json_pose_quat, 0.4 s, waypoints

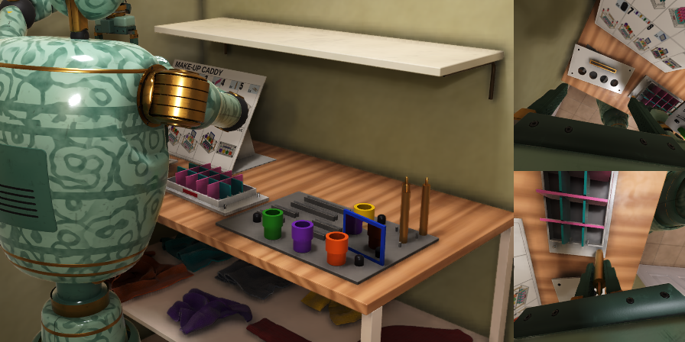R 453 89 109, -1 0 -100, -100 -2 1, 17. L 575 313 320, 0 0 -100, 0 -100 0, 110. Base. Camera -1055 -1008 685, 83 44 -33, 47 -88 -1
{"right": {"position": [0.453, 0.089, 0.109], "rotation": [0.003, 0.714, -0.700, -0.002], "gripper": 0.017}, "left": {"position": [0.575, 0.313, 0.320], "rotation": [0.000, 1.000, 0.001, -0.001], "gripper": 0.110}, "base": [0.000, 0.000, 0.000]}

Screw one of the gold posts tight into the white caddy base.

{"right": {"position": [0.453, 0.088, 0.100], "gripper": 0.000}, "left": {"position": [0.575, 0.312, 0.320]}}
